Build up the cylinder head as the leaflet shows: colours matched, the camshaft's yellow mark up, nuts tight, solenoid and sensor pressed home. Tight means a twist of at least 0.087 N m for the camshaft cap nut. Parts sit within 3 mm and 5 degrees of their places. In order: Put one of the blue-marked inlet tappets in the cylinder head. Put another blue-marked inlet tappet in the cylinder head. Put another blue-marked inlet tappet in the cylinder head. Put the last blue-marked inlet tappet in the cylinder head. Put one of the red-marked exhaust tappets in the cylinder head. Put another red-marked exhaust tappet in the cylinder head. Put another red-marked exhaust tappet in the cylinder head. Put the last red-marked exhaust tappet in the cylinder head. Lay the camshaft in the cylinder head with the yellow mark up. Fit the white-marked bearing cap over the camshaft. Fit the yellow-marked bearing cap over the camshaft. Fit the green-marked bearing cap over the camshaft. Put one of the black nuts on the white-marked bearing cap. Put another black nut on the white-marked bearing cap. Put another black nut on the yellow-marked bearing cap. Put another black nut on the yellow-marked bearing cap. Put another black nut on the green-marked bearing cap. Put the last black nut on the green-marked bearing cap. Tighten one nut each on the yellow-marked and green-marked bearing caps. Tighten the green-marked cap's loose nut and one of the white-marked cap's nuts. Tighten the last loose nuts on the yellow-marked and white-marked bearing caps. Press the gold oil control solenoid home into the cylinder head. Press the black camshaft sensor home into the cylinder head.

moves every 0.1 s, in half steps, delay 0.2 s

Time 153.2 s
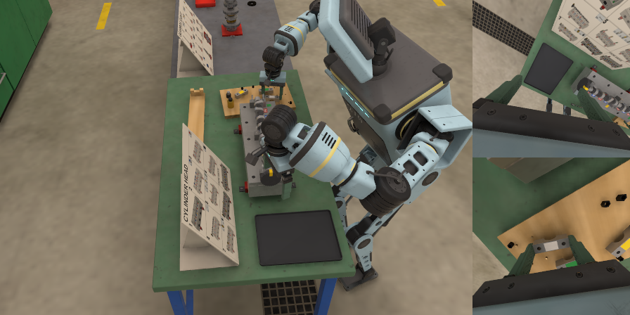C546 R529795627500600501401500512065e585721677 L519724443500600501464499593110e583704414

R494382492
R493380478500496500500
R488386465
R483412446501496497500
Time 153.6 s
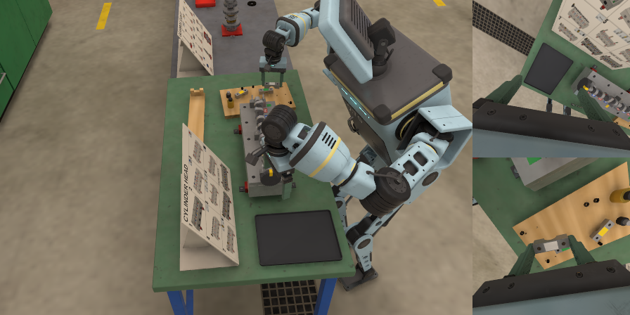C546 R529774626499600501401499511065e587723677 L519724443500600501464499593110e583704414

R479442425501494497500
R476470403
R476490386500496500500
R480500376499494498500e368486436
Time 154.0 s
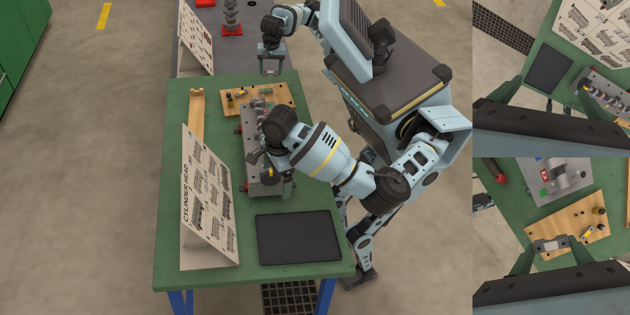C546 R526755615500600501400500508065e570721674 L519724443500600501464499593110e583704414

R486500372497494499500e373484422
R489500372498496501500e383482412
R493500370500496500500e389482399
R494500372500494500500
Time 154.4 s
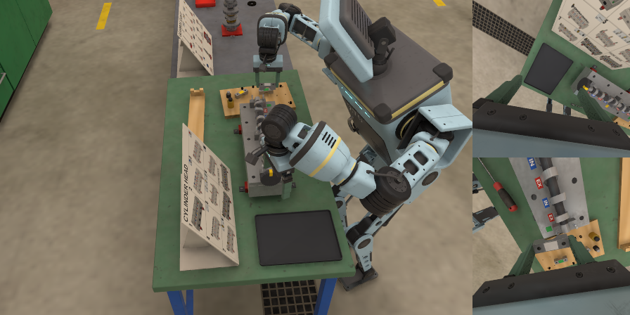C546 R522754590500600501400500504065e542718660 L519724443499600501464499593110e583703414

R495500371
R496502372497496499500
R496500372498494501500
R496500375498494501500e456484378
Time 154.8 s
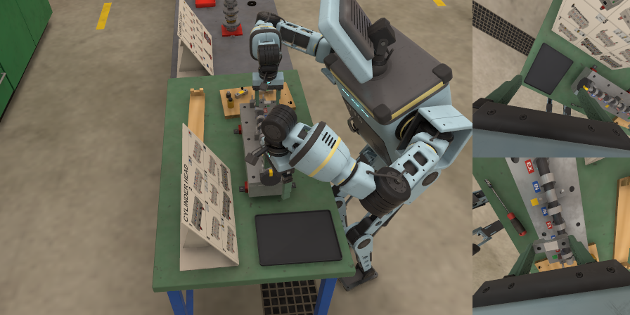C546 R520754562500600502400500501065e520715636 L519724443500600501464499593110e583704414

R496500372498494501500
R495500374498496501500
R495502374498496501500
R495500378498496501500
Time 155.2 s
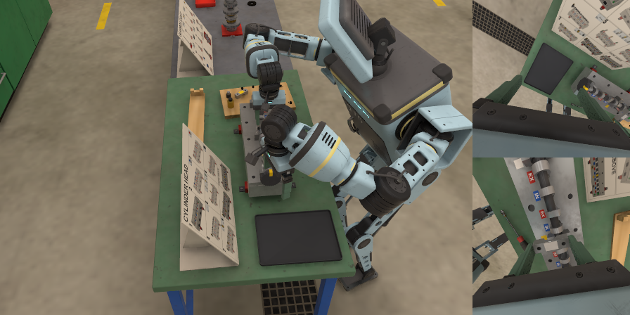C546 R519754535500600501400500497065e510712609 L519724443500600501464499593110e583703414

R495500388498496501500
R495506402
R495514424498498501500
R495520450
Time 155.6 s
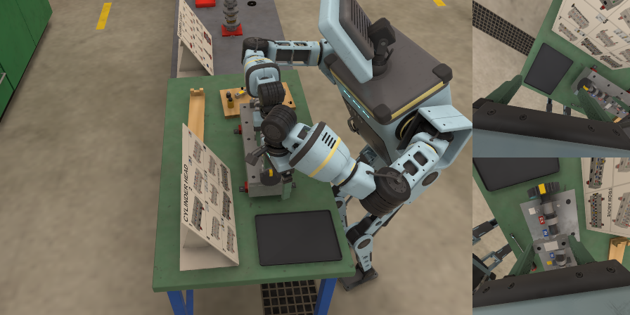C546 R519754508500600501400500494065e509712583 L519724443500600501464499593110e583704414

R495522474
R496518491
R499512498
hold
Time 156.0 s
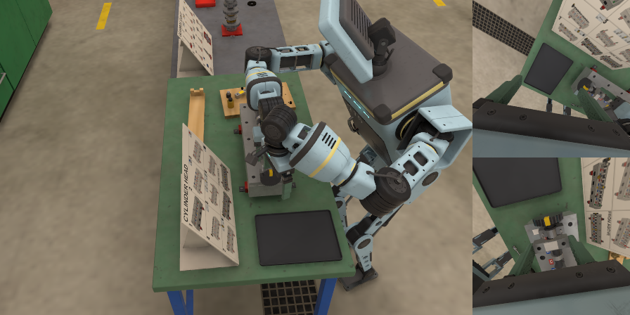C546 R519757496500600501400500493065e511713572 L519724442500600501464499593110e583704414

hold
hold
R500500500
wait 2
R500502500
R498504501
R498506501
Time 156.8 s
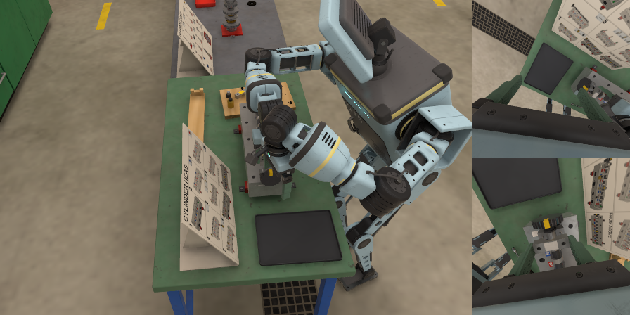C546 R518759496500600501400500493065e511714572 L519724443500600501464499593110e583704414

R500508500
R500510500
R501510502
R501512502
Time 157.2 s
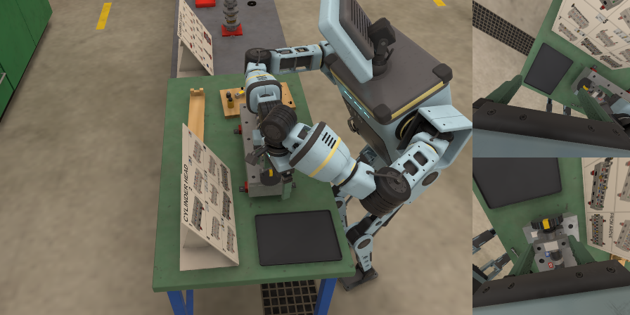C546 R518760496500600501400500493065e511715572 L519724443500600501464499593110e583704414

R500516500
R500520500
R500522500
R500520500
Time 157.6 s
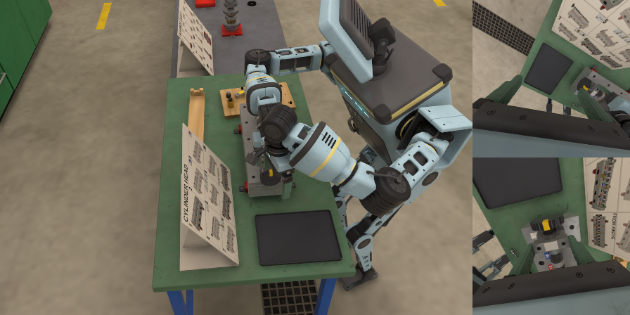C546 R518763496500600501400500493065e511716572 L519724443500600501464499593110e583704414

R500516500
R500512500
hold
R500502500
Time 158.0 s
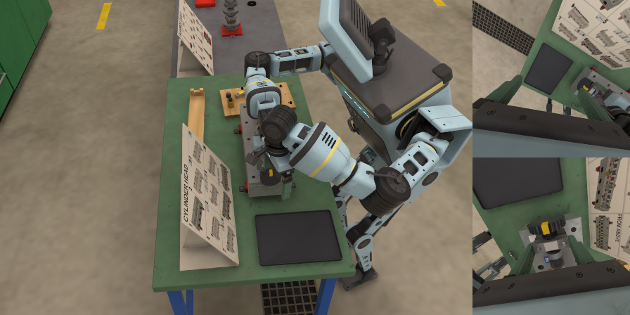C546 R518767496500600501400500493065e511719572 L519724443500600501464499593110e583704414

hold
hold
R500502500500500500512
hold
hold
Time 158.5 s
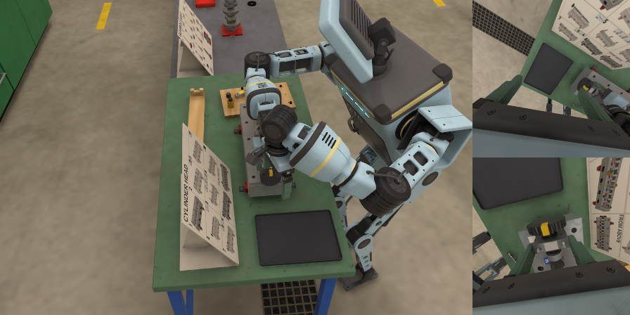C546 R518768496500600501400500493065e511719572 L519724443500600501464499593110e583704414

hold
R499488503
R499470503e501478504
R498456518
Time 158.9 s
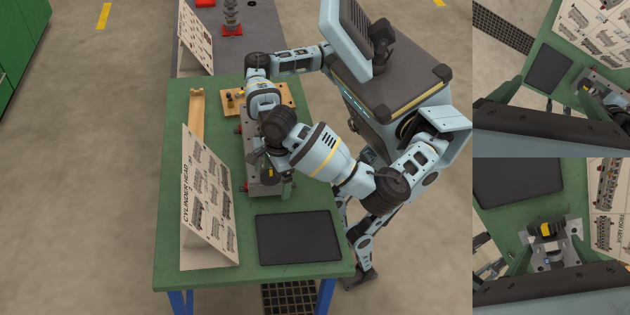C546 R518769496500600501400500493077e511719572 L519724443500600501464499593110e583704414

R491452544
R486462577499496498500
R481478609499492498500
R479492627502488499500
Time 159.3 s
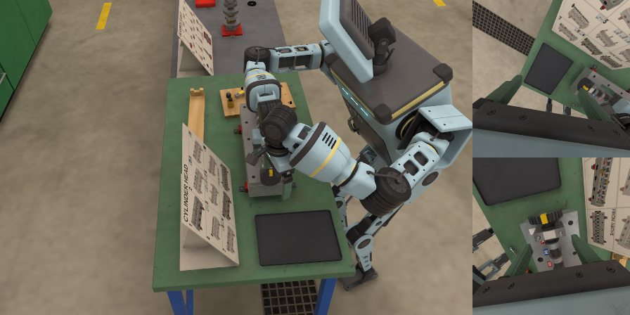C546 R518761501499600501400500493077e510714577 L519724442500600501464499593110e583703414

R478498633502486499500
R478500633502484499500
R480500632502482499500e526504629
R479500634500482500500
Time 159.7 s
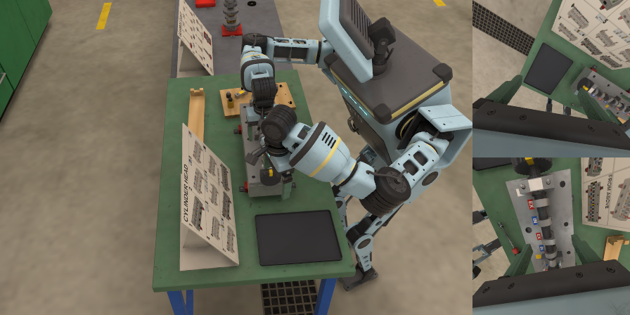C546 R514758523500600500401500487077e509715602 L519724443500600501464499593110e583703414

R478500633500484500500
R478500633502484499500
R478502633502482499500
R477500631502482499500
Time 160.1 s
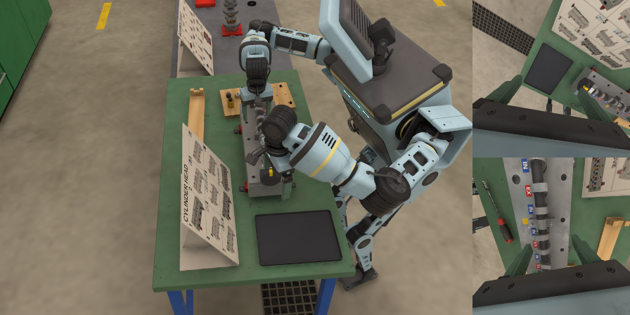C546 R509758551500600500403500474077e517717630 L519724443500600501464499593110e583704414

R478500633503484501500
R478500633501484502500
R476502634501484502500
R476506634502484499500
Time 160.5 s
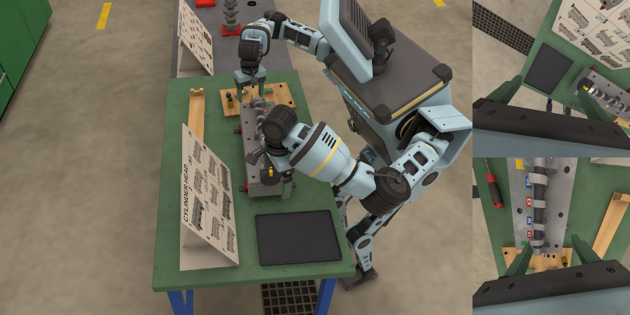C546 R504758583500600500408500461077e532720652 L519724443500600501464499593110e583704414

R478514633502482499500
R479530627501482502500
R480546622501482502500
R482564610503484501500
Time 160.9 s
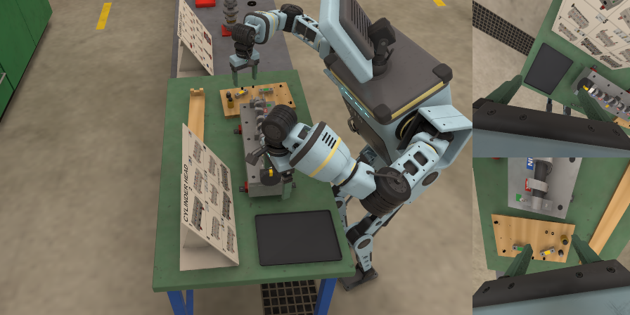C546 R500759608501600500413501451077e551721666 L519724443500600501464499593110e583704414

R486580584503488501500
R490586557501492502500e522508507 Le499500498
R496580534
R498564516
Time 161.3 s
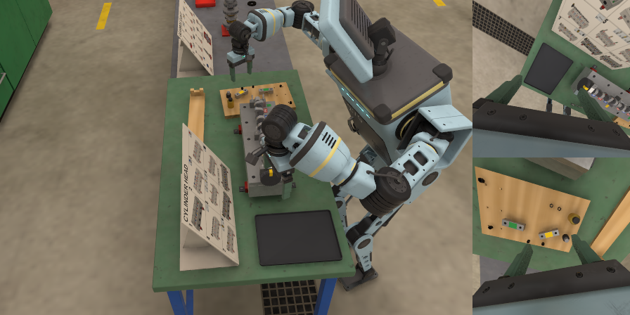C546 R496772634500600501420501440077e562721671 L519724443500600501464499593110e583704414

R499542506
R498526501
R500514500
hold
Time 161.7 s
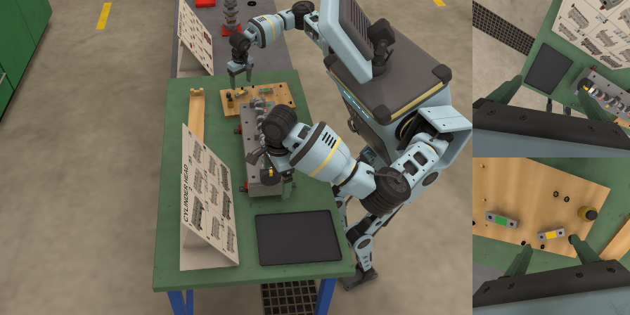C546 R495786639500600500421500439077e563722672 L519724443500600501464499593110e583704414

R500502500
hold
hold
hold
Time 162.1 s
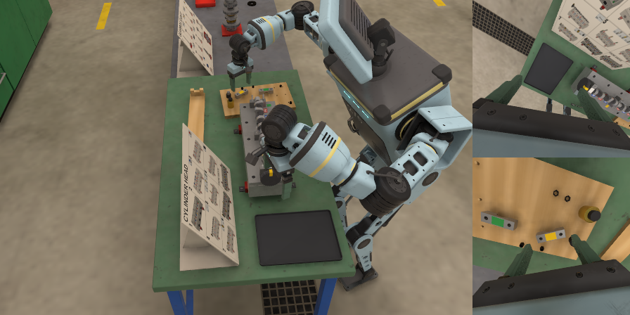C546 R495788639500600501421500439077e563722672 L519724443500600501464499593110e583704414

hold
R502516499
R503532498
R503538498500498500500
R503534501
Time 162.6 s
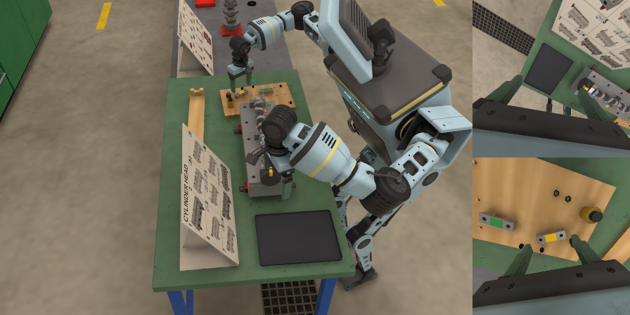C546 R495790639500600501421500439077e563722672 L519724443500600501464499593110e583704414

R503526501
R502518499
hold
hold
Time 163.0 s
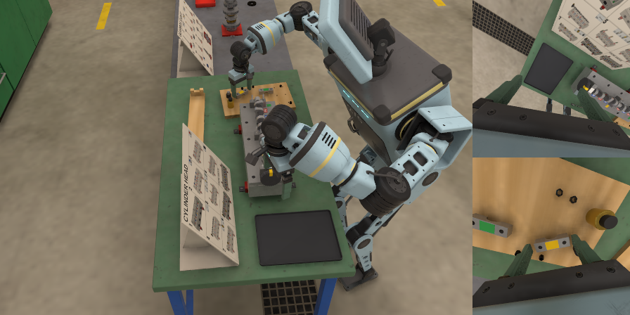C546 R495797639500600501421500439077e562722671 L519724443500600501464499593110e583704414

hold
R500500500500500500460
R500500500500500500460
R500500500500500500460
R500500500500500500460
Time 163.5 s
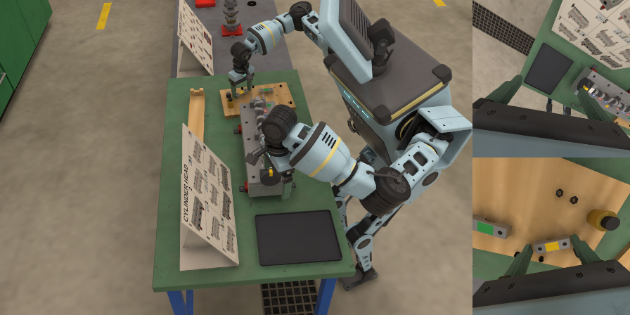C546 R495797639500600501421500439069e562723671 L519724443500600501464499593110e583704414

R500500500500500500490
R500500500500500500490
R500490500500500500490
R500472500
R499442498
R498410497500504500500
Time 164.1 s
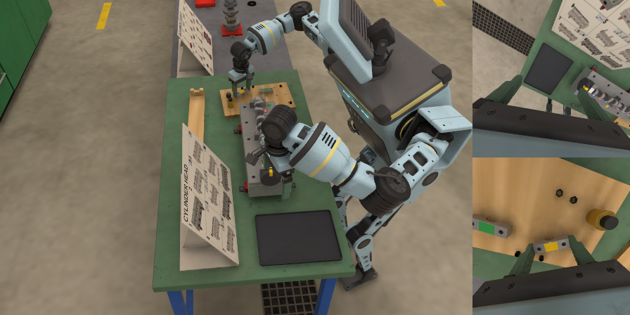C546 R495797639500600501421500439065e562722671 L519724443500600501464499593110e583704414

R500388486501510497500
R505378468499516498500
R510386443500520500500
R516398417500522500500
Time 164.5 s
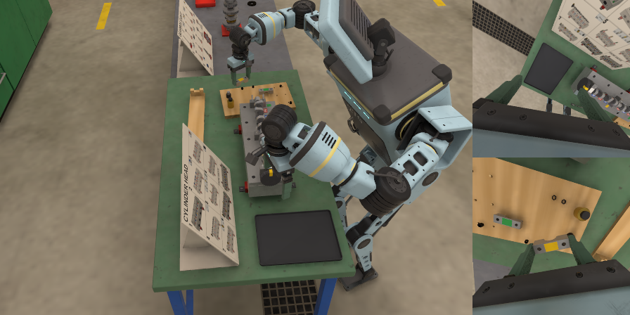C546 R496776636500600501418500442065e564721672 L519724443500600501464499593110e583704414

R521420395499522498500
R522446379499524498500e431496469
R526468370499524498500
R527484368499522498500e420488452
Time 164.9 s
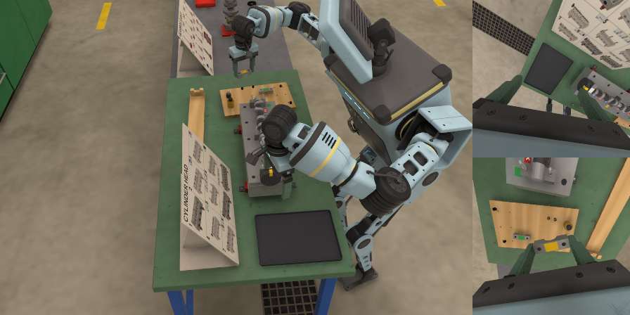C546 R499758621499600501411500454065e557721669 L519724443500600501464499593110e583704414

R530496365499522498500e416484443
R528496366500522500500
R529500367499522498500
R527498368497522499500
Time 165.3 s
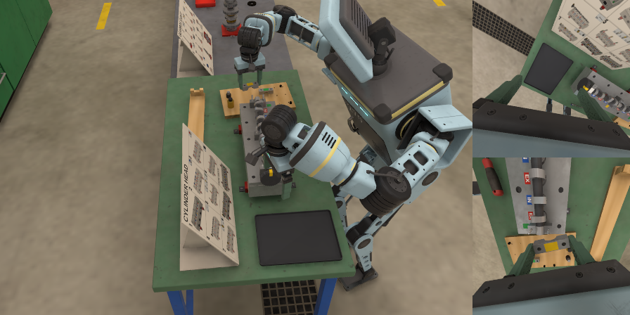C546 R505753590500600501404500472065e540718658 L519725443500600501464499593110e583703414

R528500373497522499500
R527500378500520500500e435486399
R521504392500516500500e448486405
R517510414e464494421
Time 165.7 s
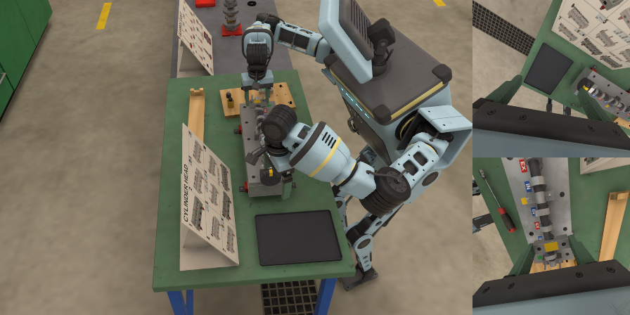C546 R511753562500600501401500488065e522716639 L519724443500600501464499593110e583703414

R513518441e477504443
R508520466e488504472
R504518485e495508489
R501512494e498508497
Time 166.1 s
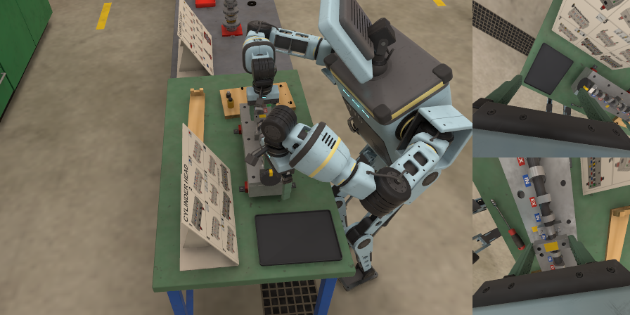C546 R515756546500600501400500493065e513715622 L519724442500600501464499593110e583703414

R499506498e500502500
hold
hold
hold
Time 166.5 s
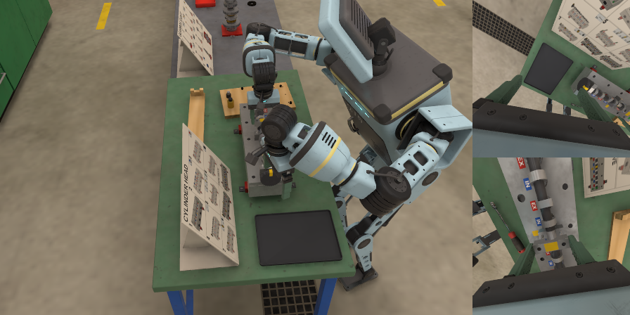C546 R515758544500600501400500493065e513716620 L519724443500600501464499593110e583703414

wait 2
R501506502500502500500
R503512501498502501500
R502514499
R500510500
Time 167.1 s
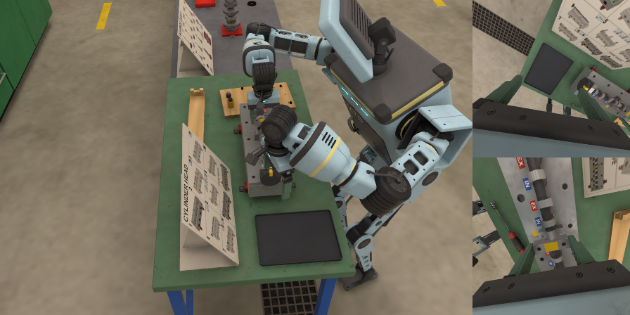C546 R515758545500600501400500493065e513716620 L519724443500600501464499593110e583703414

R500510500
R500510500
R500512500
R500516500
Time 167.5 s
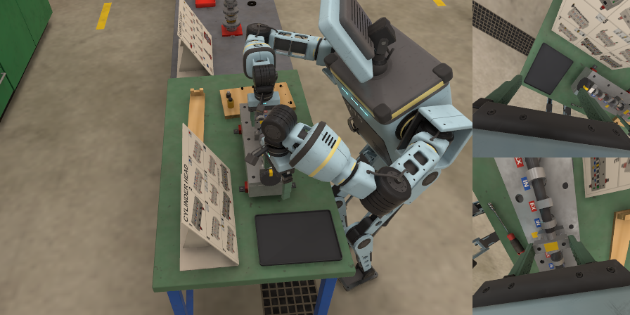C546 R515761545500600500400500494065e513717621 L519724443500600501464499593110e583703414

R500520500
R500522500
R500520500
R500516500
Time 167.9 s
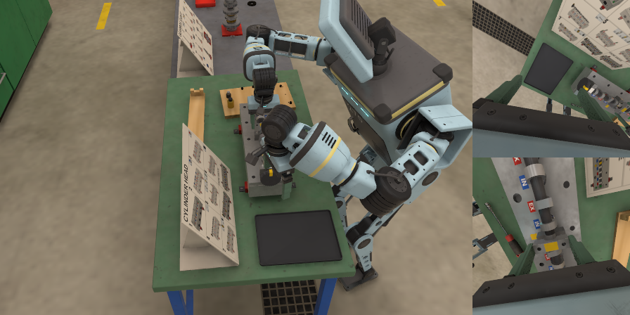C546 R515764545500600500400500494065e513719621 L519724443500600501464499593110e583703414

R501512502
R501508502
hold
hold
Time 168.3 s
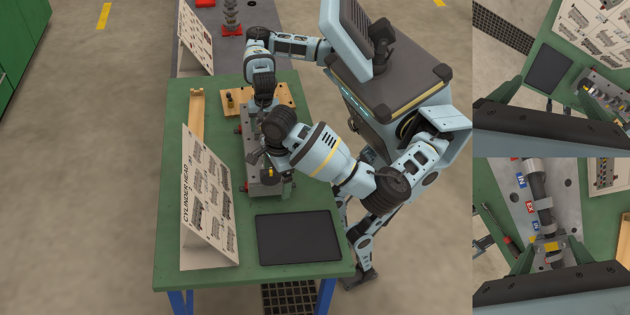C546 R515768545500600500400500494065e513721621 L519724443500600501464499593110e583703414

R500500500
hold
R500500500500500500512
hold
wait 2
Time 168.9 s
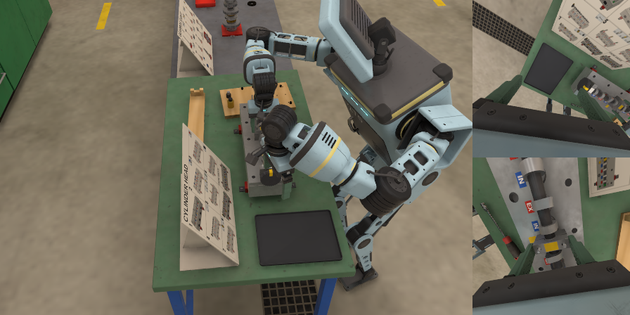C546 R515768545499600500400499494071e513721621 L519724443500600501464499593110e583703414

R500498500
R499482503
R500464507
R503454529
R506456559
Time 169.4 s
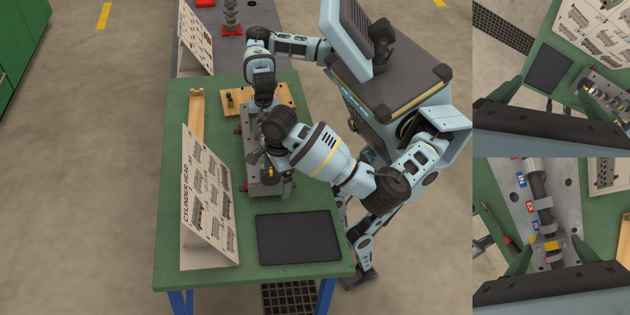C546 R515767545499600500400499494077e513721621 L519724443500600501464499593110e583703414

R508470591
R509486617
R511496628
R513500631502498499500
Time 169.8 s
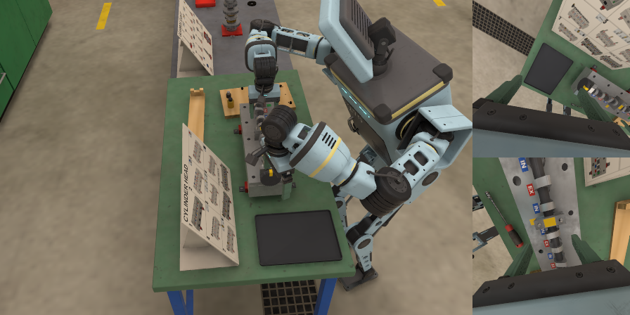C546 R516759553499600500400499494077e518717632 L519724442500600501464499593110e583703414

R512500629
R510500630
R510502630500498500500
R511504632
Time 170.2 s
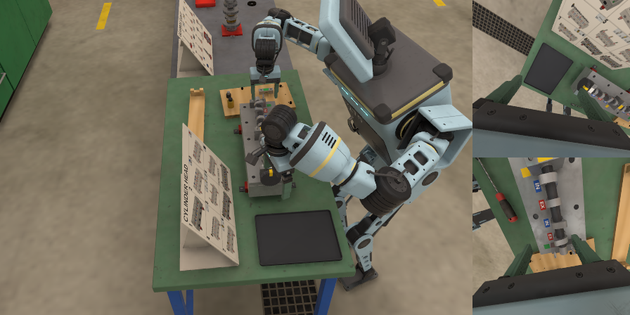C546 R519758584499600500400499493077e538719657 L519724443500600501464499593110e583703414

R510510630503498501500e628508554
R511520628e622514539
R510538623e617516527
R509554614
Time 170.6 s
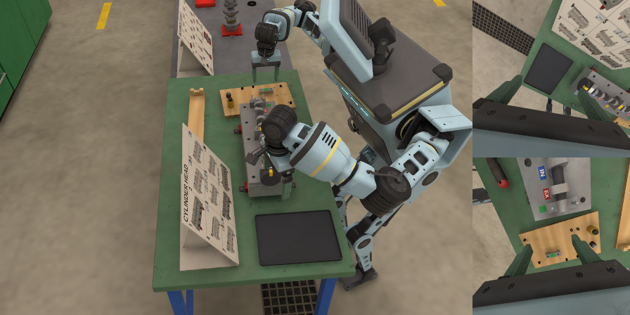C546 R521759609500600499400499492077e566720673 L519724443500600501464499593110e583703414

R509572593503498501500
R506584570
R503580544
R503568522e512504499
